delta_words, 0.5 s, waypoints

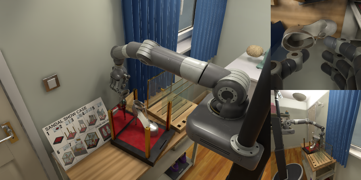R -149 835 1218, -6 100 1, -72 -4 -69, 24, tips 0 -25 176, 30 23 178, 0 22 178, -30 22 178. Base. Camera 1814, -2 57 82, 100 4 0

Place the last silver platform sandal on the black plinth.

R left 2 down 75 away 3 tipaway 1 open 1t500500500i500500500m500501500r500500500 B500500500
